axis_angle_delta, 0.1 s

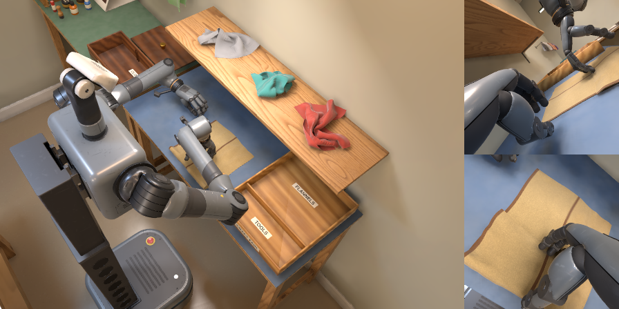R 413 57 885, -48 7 -87, 88 3 -48, 80, tips 16 -2 124, 28 95 125, 6 95 125, -17 95 121. L 552 239 885, 14 -61 -78, -18 76 -63, 26, tips 17 -26 123, 25 -68 125, 6 -68 124, -14 -68 121. Base. Camera -111 -728 2259, 39 42 -82, 78 -62 5

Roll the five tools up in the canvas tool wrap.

right position: -0.4 0.0 -0.2; rotation: 0.07 1.00 -0.06 1.0; gripper: 7.7; thumb: 0.0 0.0 0.0; index: 0.0 0.0 0.0; middle: 0.0 -0.6 0.1; ring: -0.1 0.1 0.0
left position: 0.0 0.0 0.0; gripper: 2.6; thumb: 0.0 0.0 0.0; index: 0.0 0.0 0.0; middle: 0.0 0.0 0.0; ring: 0.0 0.0 0.0
base: 0.0 0.0 0.0
